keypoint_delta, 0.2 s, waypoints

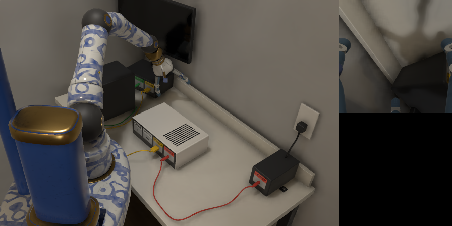R 49 901 1406, 40 87 29, -88 26 41, 142, tips 0 -82 147, 71 41 146, -71 41 146. Base. Camera 1000, 3 61 79, 100 -4 0

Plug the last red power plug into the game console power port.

R505505510500501499500499501t500501500i500500500m500499501 B500500500
